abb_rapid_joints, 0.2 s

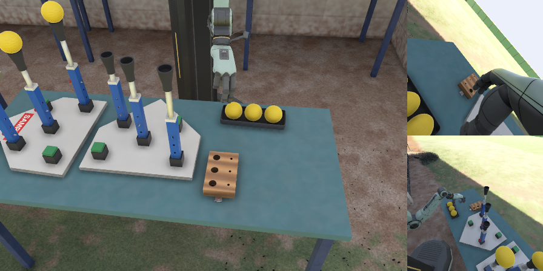R joints 44 7 121 -1 -87 -12, 459 -349 201, -3 -15 -99, 82 -57 6, 90, tips 19 1 148, 31 111 150, 8 110 150, -13 48 80. Torso joints 626. Base. Camera 1193 -1075 991, -54 46 -71, 67 74 -3
MoveAbsJ [43.6,6.9,121.5,-0.6,-87.1,-11.7], vmax, fine, tool0;
g_MoveTo 90.0;
Set_thumb [19.4,1.4,148.5];
Set_index [31.2,110.9,149.8];
Set_middle [8.2,110.2,149.8];
Set_ring [-13.3,48.4,79.8];
Set_torso [626.1];
Set_base [0.0,0.0,0.0];

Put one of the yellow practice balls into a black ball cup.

MoveAbsJ [40.9,0.4,122.8,-1.5,-84.6,-3.5], vmax, fine, tool0;
g_MoveTo 90.1;
Set_thumb [19.9,1.4,148.5];
Set_index [31.2,111.1,149.8];
Set_middle [8.2,110.4,149.8];
Set_ring [-13.3,48.4,79.6];
Set_base [-0.2,0.0,0.0];
